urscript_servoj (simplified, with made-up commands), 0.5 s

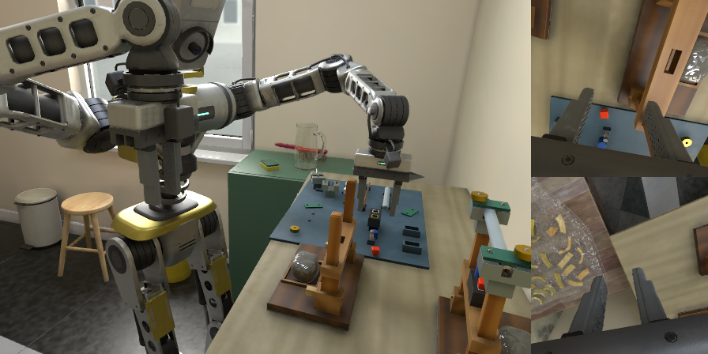R joints 139 61 -117 98 -65 104 -157, 403 -329 342, 0 0 -100, -20 98 0, 29. L joints 111 22 -117 74 -65 78 -28, 532 125 195, 0 -2 -100, -95 -30 1, 56. Torso joints 465. Base. Camera 790 -615 532, -57 75 -34, 79 61 2
right: servoj([2.4223, 1.0560, -2.0387, 1.7071, -1.1427, 1.8071, -2.7395])
right: rq_move(187)
left: servoj([1.9372, 0.3792, -2.0392, 1.2849, -1.1319, 1.3608, -0.4870])
left: rq_move(126)
set_torso([0.465])
set_base([0.000, 0.000, 0.0000])

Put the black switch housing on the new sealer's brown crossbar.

right: servoj([2.4231, 1.0570, -2.0386, 1.7096, -1.1427, 1.8071, -2.7378])
left: servoj([1.8375, 0.4756, -2.0899, 1.0489, -1.1523, 1.3604, -0.8002])
